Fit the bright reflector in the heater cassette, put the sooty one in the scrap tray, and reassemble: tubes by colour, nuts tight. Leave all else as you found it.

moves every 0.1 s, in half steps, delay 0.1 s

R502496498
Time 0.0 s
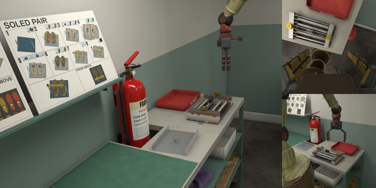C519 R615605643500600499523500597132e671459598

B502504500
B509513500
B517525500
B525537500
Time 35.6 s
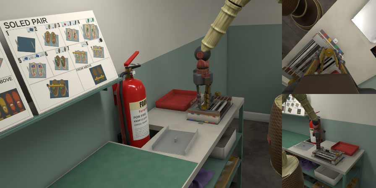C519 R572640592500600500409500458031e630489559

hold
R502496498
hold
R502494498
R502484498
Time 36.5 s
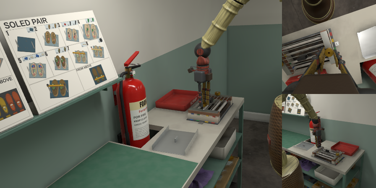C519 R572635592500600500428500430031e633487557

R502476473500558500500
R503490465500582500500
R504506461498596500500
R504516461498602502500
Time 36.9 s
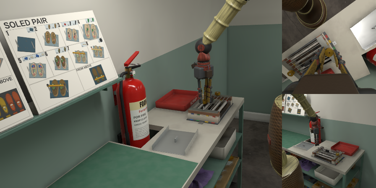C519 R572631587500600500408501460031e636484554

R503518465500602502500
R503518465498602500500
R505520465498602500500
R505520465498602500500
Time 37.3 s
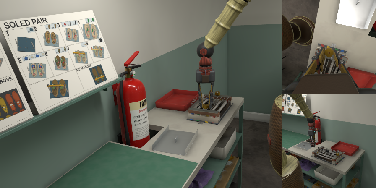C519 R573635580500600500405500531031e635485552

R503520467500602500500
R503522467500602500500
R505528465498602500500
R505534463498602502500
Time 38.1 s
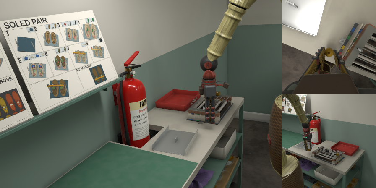C519 R574649565500600500513500599031e627491548

R503530495
R502512500
hold
R502500502
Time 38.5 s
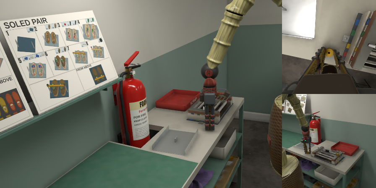C519 R574656563500600500526500597031e623494549

hold
R502498500
hold
hold
hold
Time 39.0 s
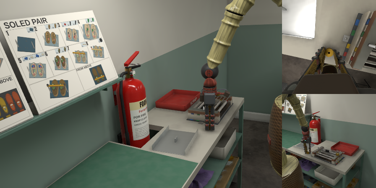C519 R574656563500600500526500597031e623495549

R502496500
hold
hold
hold
R502496502500500500514
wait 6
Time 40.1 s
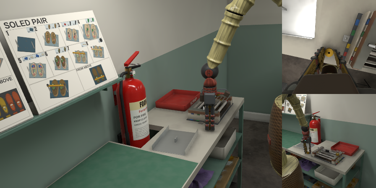C519 R574656563500600500525500597039e623494549

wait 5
R502498502
hold
hold
R502494502
R502480502
R503464504
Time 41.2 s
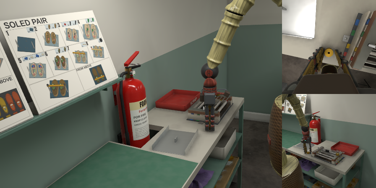C519 R574656563500600500526500597045e623494549

R505444509500506500500
R511430521500514500500
R521426549500536500500
R532432582500560498500
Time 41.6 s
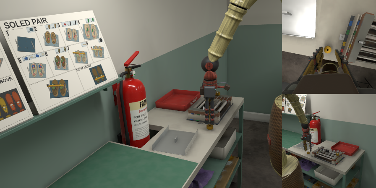C519 R575646565500600500530500595045e630489548

R541450603500582498500
R543466613500596500500
R545480613500606500500
R544486611500608498500
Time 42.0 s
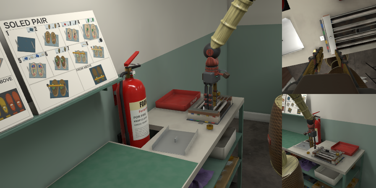C519 R582635584499600500574501567045e640484553

R542490609500610498500
R540490607502610498500
R542490607502610498500
R544490607502608500500
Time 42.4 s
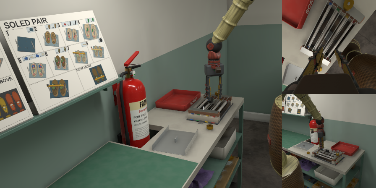C519 R591633609500600499599500487045e644485565

R544490611502608500500
R545492613502606500500
R543496613502598498500
R541504601502584498500
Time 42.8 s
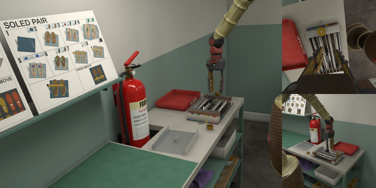C519 R598631629499600499570500429045e646487573

R529518573502558500500
R516526540502532500500
R508520515
hold
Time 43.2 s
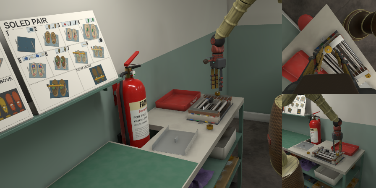C519 R604635645500600499533499406045e646491583

hold
hold
hold
hold
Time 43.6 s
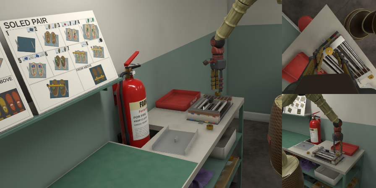C519 R605636645500600500532500405045e646492583

R499498496
hold
hold
hold
R501510496500502500500
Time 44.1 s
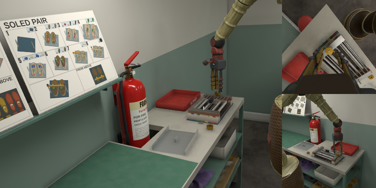C519 R604636645500600500532500405045e646492583

R499524496
R499530496
R500522498
R502510498
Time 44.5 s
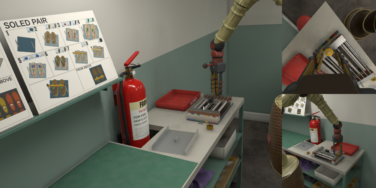C519 R604641645500600499531499405045e644494585

R502500498502500502500
hold
R502496498500500500460
R502496498500500500460
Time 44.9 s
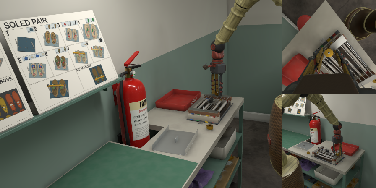C519 R604642645500600500531500405045e644495586

R500496498500500500460
R502496498
hold
R502496498500500500460
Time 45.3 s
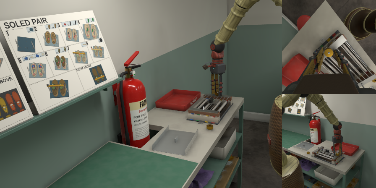C519 R604642645500600500531500405040e644495586

R502496498500500500464
hold
hold
hold
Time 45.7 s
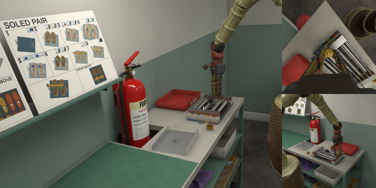C519 R604642645500600500531500405031e644495586

hold
hold
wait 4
R502494498502454500500
R502494498502406500500
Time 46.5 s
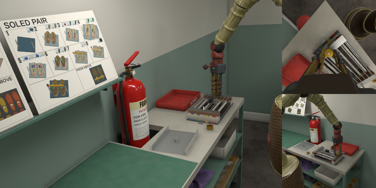C519 R604642645500600500533500406031e644495586

R502494498502382500500
R500494498502380500500
R500494498502380500500
R500494498500380500500
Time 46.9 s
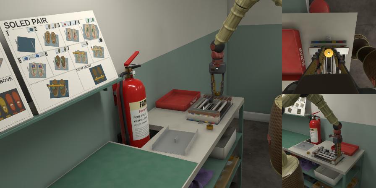C519 R604642645500600500592500460031e644495586

R500494498500380500500
R500494498500380500500
R500494498502380500500
R499494496502380500500
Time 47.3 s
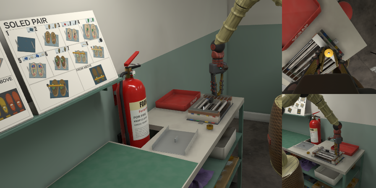C519 R604642645500600500590500543031e644495586

R499494496502380500500
R499494496500380498500
R499494496502380498500
R499494496502380498500
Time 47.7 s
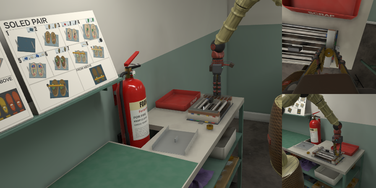C519 R604642645500600500516500599031e644495586

R501494496502380500500
R501494496500380500500
R501494496500382500500
R501494496502382500500
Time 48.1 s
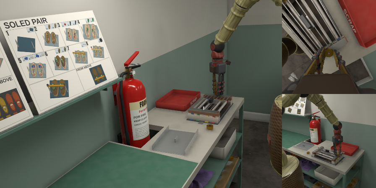C519 R604642645500600500445500584031e644495586

R501494496502380500500
R501492496502380500500
R501490496500380500500
R501488496500388500500
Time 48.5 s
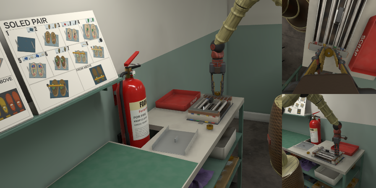C519 R604642645500600500401500514031e644495585

R501488496500428500500
R502488498500470500500
hold
hold
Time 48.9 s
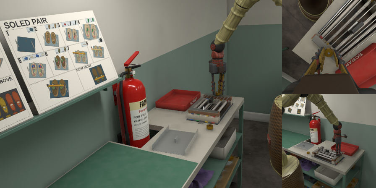C519 R604642645500600500404500471031e644495585

R502492498500498500513
R502494498500494500500
R502494498500494500500
R502494498500502500500
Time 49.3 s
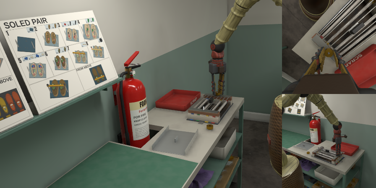C519 R604642645500600500405500468031e644495585

R502496498500546500500
R502500498500594500500
R502498498500620500500
R502496498500626500500
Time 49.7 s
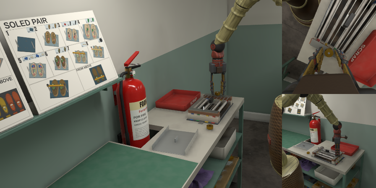C519 R604642645500600500402500521044e644495585

R502496498500626502500
R502498498500626502500
R502496498500626502500
R502496498498626500500
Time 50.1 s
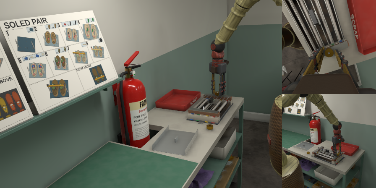C519 R604642645500600500446500584044e644495585

R502496498498624500500
R502498498500624500500
R500496498500626500500
R502496498500626502500
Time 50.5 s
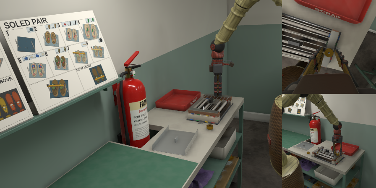C519 R604642645500600500531500595044e644495585

R502496498500626502500
R502496498500624502500
R502496498500624500500
R502496498498626500500
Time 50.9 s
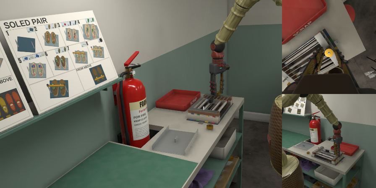C519 R604642645500600500593500536044e644495585

R502496498498626502500
R502496498500626502500
R502496498500626500500
R500496498500624500500
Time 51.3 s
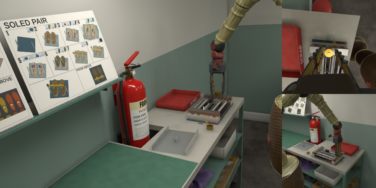C519 R604642645500600500586500449044e644495585

R500496498500624502500
R502498498500626502479
R504496497500626502500
R502496498500626500500
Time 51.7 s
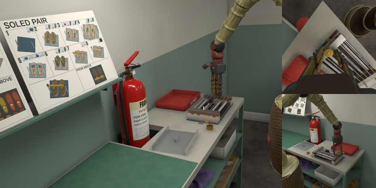C519 R604642645500600500514500401044e644495585

R502496498500624500500
R500498498500608500500
R502496498500526502500
R501496496500438500500
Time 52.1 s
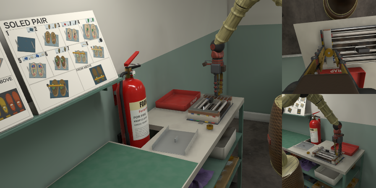C519 R604642645500600500440500420032e644495585

R502496498500386500500
R502496498500374500500
R502496498502374500500
R502496498502376500500
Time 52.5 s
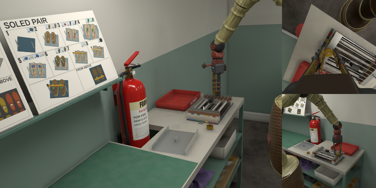C519 R604642645500600500524500403031e644495585

R502496498502376500500
R502496498502376500500
R500496498502376500500
R500496498502376500500
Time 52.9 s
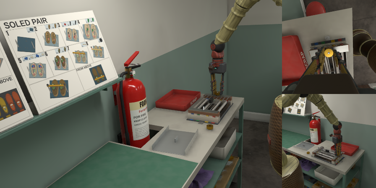C519 R604642645500600500585500447031e644495585

R500496498500374500500
R500496498500374500500
R500496498500376500500
R499496496502376500500
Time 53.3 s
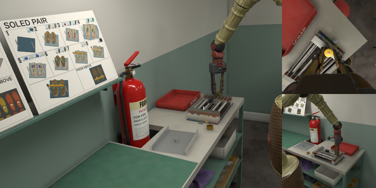C519 R605642645500600500595500532031e644495585

R499496496502376500500
R499496496502376498500
R499496496502376498500
R499496496502374498500
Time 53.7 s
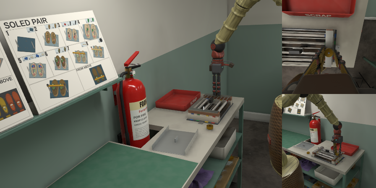C519 R604641645500600500535500594031e644495585

R499496496502376500500
R501496496502376500500
R501496496502376500500
R501496496502376500500
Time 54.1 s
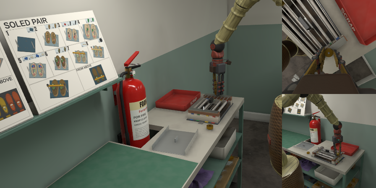C519 R604641645500600500450500586031e644495585

R501494496500376500500
R501492496500374500500
R501490496500374500500
R501490496502384500500
